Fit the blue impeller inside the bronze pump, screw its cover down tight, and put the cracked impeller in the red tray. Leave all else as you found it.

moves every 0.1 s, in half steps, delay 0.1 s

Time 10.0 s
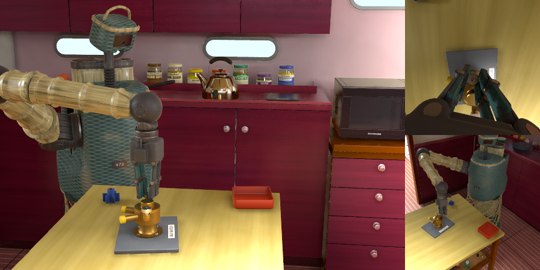C514 R465622591500600499598500482021e350555629

R501500502500390500500
R503500501502390499500
R503500501501390502500
R503500501500392500500
R501500502500394500500
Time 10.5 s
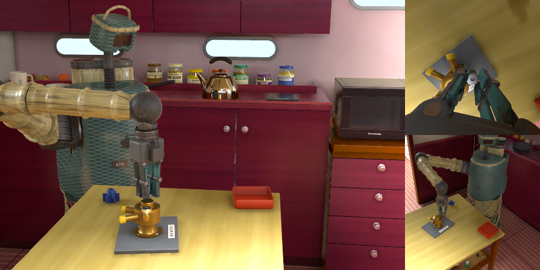C514 R465622591500600499567501574021e349564624

R501500502500396500500
R501500502500396500500e498534487
R503500501500396500500
R503500501500396500500
R503500501500394500500
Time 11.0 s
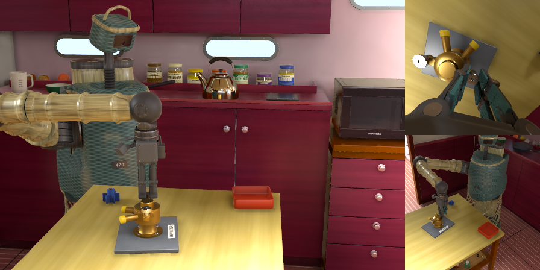C514 R464622591500600499477501597021e348572621

R503500501501394502500
R501500502501394502500
R501500502500396500500e501528490
R501500502500396500500
R503500501500396500500
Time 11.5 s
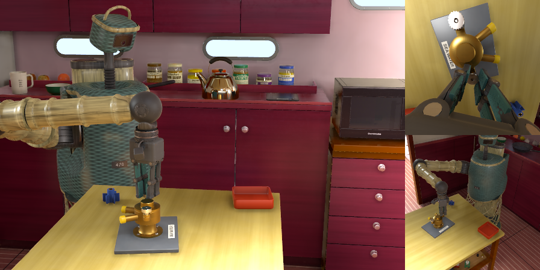C514 R464622591500600499407500536021e348578619

R503500501500396500500
R503500501500396500500
R501500502501396502500e504524492
R501500502501398502500
R501500502500406500500
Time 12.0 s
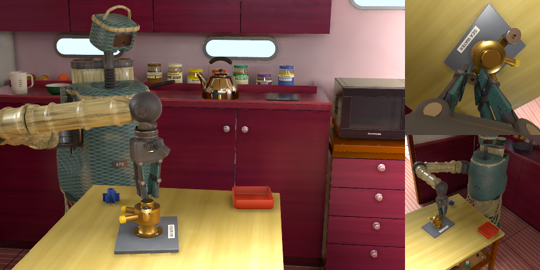C514 R464622591500600500413500452021e348583617

R503500501500422500500
R503500501500452500500
R503500501500482500500
hold
hold
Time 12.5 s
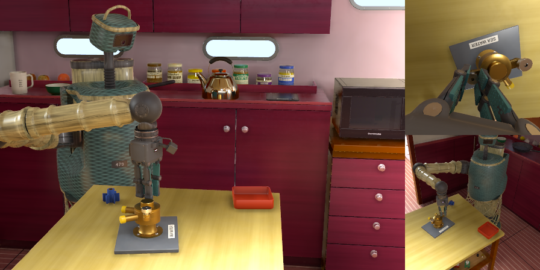C514 R464622591500600500453500412021e349586616

R501500502500530500510
R501500502500564500506
R501498502500586500500e499490503
R499496498500598500500
R500496500500604500500
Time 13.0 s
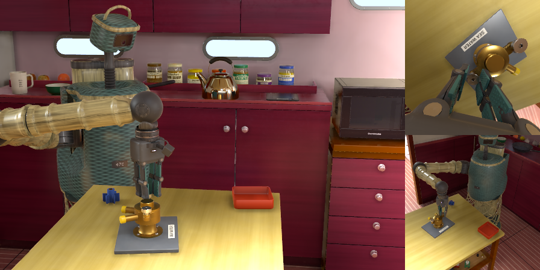C514 R465622591500600500417500444027e349584617

R501494502500604500500
R501496502500604500500
R500498500500602500500e499484506
R500498500499604498500
R500498500499604498500
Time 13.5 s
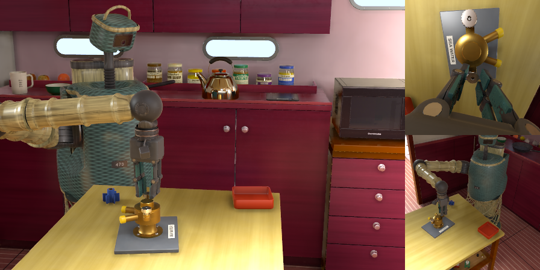C514 R465621591500600500407500536027e348579619

R500498500500602500500
R500502500500604500500
R500502500500604500500e500482507
R498498501502604499500
R500496500502602499500
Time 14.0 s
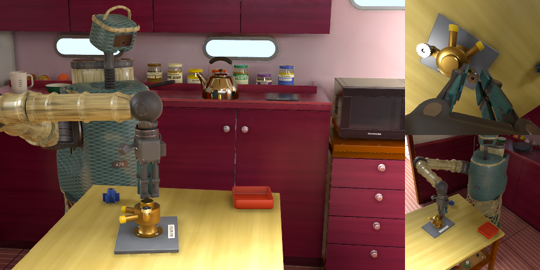C514 R465621591500600499467500594027e348572621

R500498500500602500500
R501500502500606500500
R500500500500608500500
R500498500500608500500e502474511
R500498500498608501500
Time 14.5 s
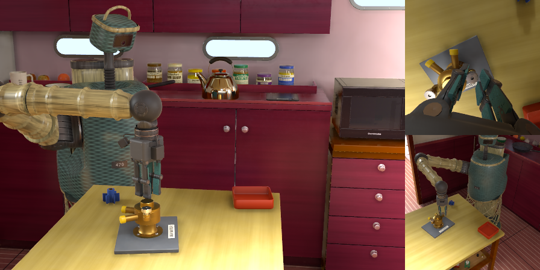C514 R465621591500600500560500580026e349565624

R500500500500608500500
R500498500500608500500
R501498502500608500500
R501500502500608500500e506470516
R500500500499608498500
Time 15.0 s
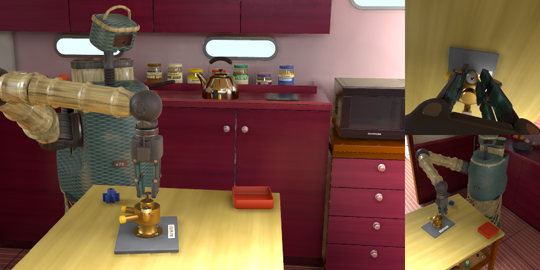C514 R465621591500600500598500482027e350556628

R500502500500608500500
R501502502500608500500
R500506500500608500500
R499504498500604500500
R500500500500592500500e513472520
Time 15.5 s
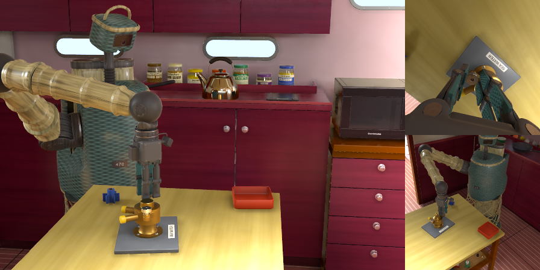C514 R465622591500600500538500407027e353547633

R501500502500570500487
R500500500500514500500
R500498500500456500500
R501500502500416500500
R500500500500398500500
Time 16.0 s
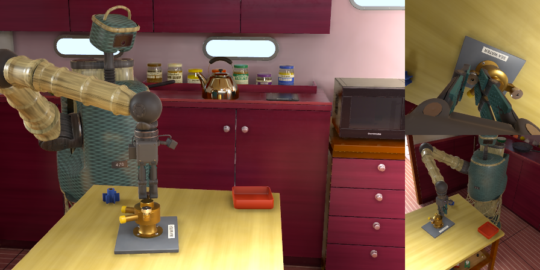C514 R465622591500600500523500403021e354544635

R500500500500392500492
R500500500500392500500
R501500502500392500500e486542476
R501500502500392500500
R501500502500392500500
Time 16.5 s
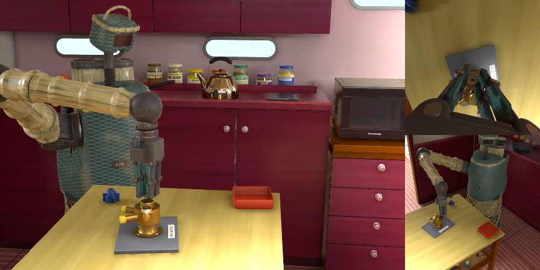C514 R465622591500600500594500467021e351554629

R502500499500392500500
R502500499500392500500
R502500499500392500500
R503500501500392500500e496536483
R503500501500392500500
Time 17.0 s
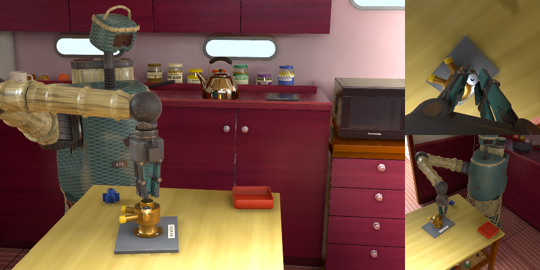C514 R464622591500600500579500562021e349562625

R503500501500392500500
R503500501500394500500
R503500501500396500500
R503500501500396500500
R503500501500396500500e499530488
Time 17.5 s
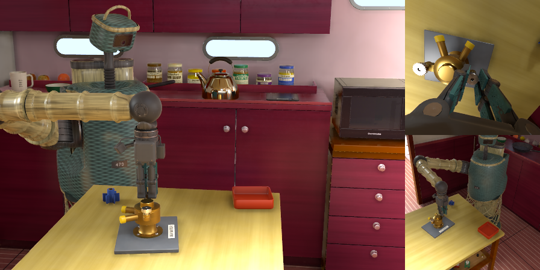C514 R464622591500600500492500600021e348570622

R503500501500396500500
R503500501500396500500
R503500501500396500500
R503500501500398500500
R503500501500398500500e502528492
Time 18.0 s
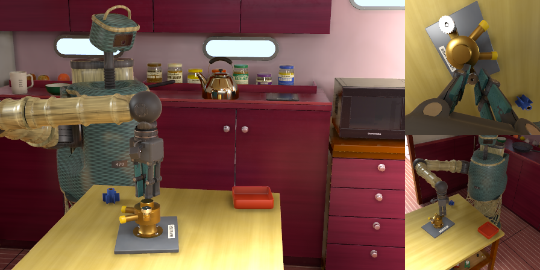C514 R464621591500600500413500550021e348577619

R503500501500396500500
R503500501500396500500
R501500502500396500500
R501500502500396500500
R501500502500398500500
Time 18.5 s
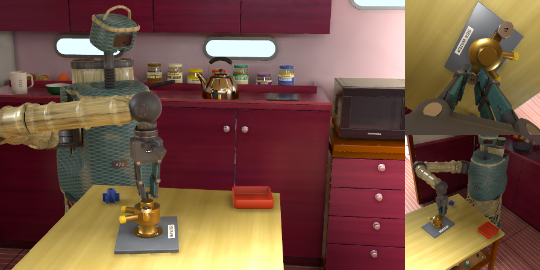C514 R464621590500600500409500458021e348583617

R501500502498410501500
R501500502498426501500e504518495
R501500502500456500500
R501500502500484500500
hold
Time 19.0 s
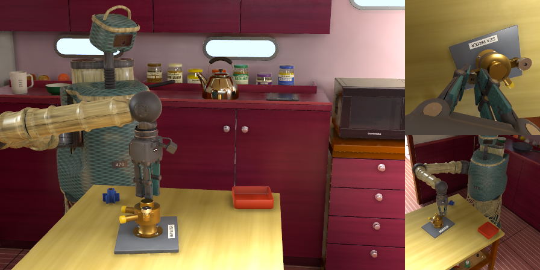C514 R465621591500600500452500412021e348587616

hold
R501500502500530500510
R501500502500562500506
R501498502500586500500
R499496498500598500500
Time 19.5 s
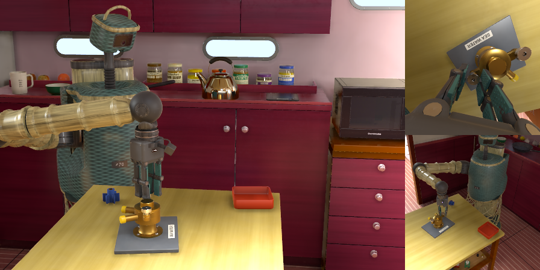C514 R465621591500600500429500430026e349585617

R500496500500602500500
R501494502500604500500e501484504
R500494500500604500500
R500498500500604500500
R500500500500602500500
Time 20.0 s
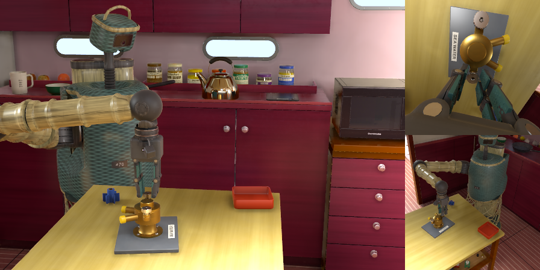C514 R465621591500600500400500508027e348580618

R501498502499602498500
R500498500499604498500
R497500499500604500500e499484506
R500500500502604499500
R501500502502604499500
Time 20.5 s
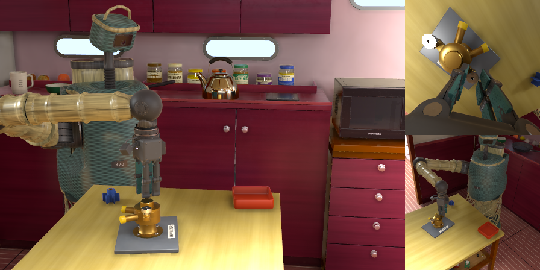C514 R465621591500600500458500591027e348574620

R501498502500606500500
R500498500500608500500
R500500500500608500500
R500500500500608500500
R501498502500608500500e502476511
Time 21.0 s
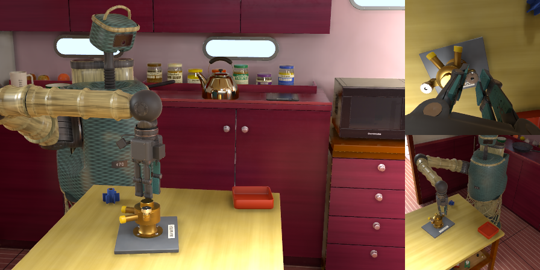C514 R465621591500600500553500585027e348567623

R500498500500606500500
R499500498499606498500
R500498500500608500500
R501498502500608500500
R503500501500608500500
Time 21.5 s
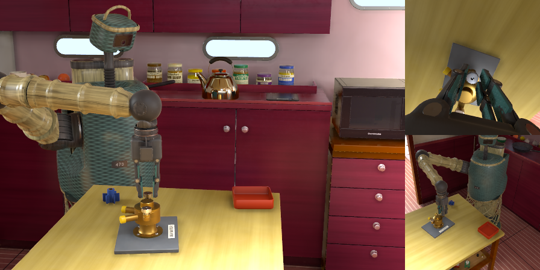C514 R465620591500600500600500501027e349559627

R501500502500608500500e507468517
R500500500500608500500
R500502500500608500500
R499506498500608500500
R499506498500606500500
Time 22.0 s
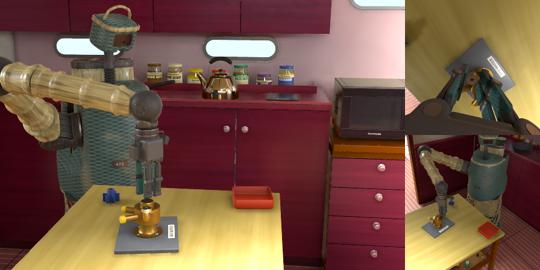C514 R465621591500600500554500416027e352549632

R500500500500592500500e513470520
R501498502500566500487
R500500500500508500500
R500500500498450501500
R500500500498414501500
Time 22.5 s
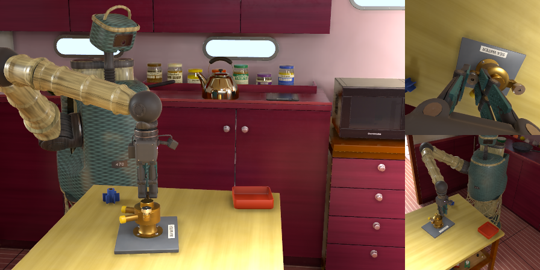C514 R465622591500600500510500400021e354543636

R500500500500398500492
R500500500500392500500
R500500500500390500500e485544474
R500500500500392500500
R502500499500392500500
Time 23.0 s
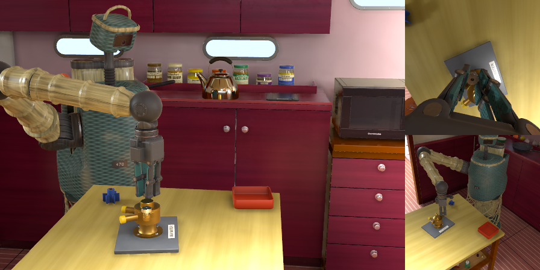C514 R465621591500600499587500450021e351552630

R502500499500392500500
R502500499500392500500
R502500499500392500500
R502500499500392500500e495538482
R502500499500392500500
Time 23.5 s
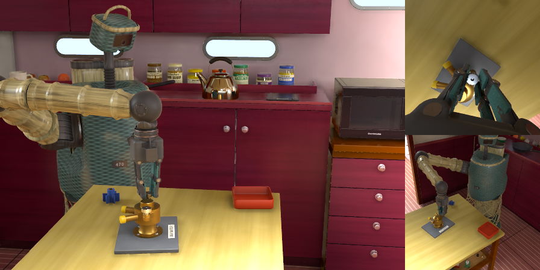C514 R464621591500600500593500537021e349561626

R503500501500392500500
R503500501500392500500
R503500501500392500500
R503500501500392500500
R503500501500392500500e499532488
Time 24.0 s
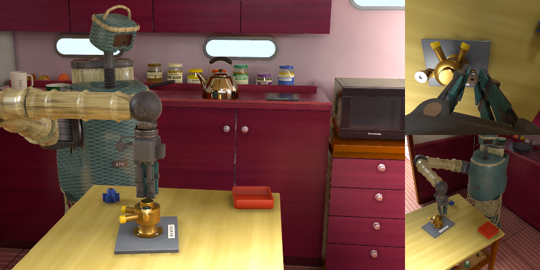C514 R464621591500600499508501600021e348569622

R503500501500394500500
R503502501500396500500
R503502501500398500500
R503502501500398500500
R503502501500396500500e503528491
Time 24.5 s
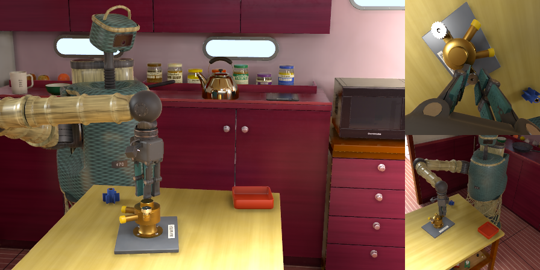C514 R464621590500600499423501563021e348576620

R503502501501396502500
R501502502501398502500
R502502503500396500500
R501502502500396500500
R501502502500396500500e504524492
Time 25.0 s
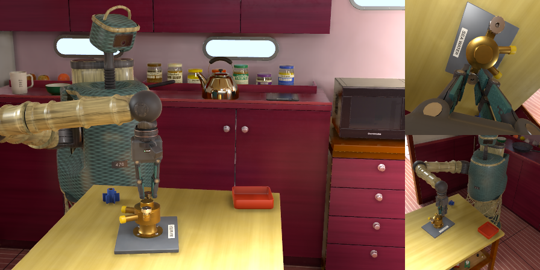C514 R465621590500600499404500472021e348582618

R501502502500400500500
R501502502500412500500
R501502502500430500500
R501502502500462500500
R501502502500488500500
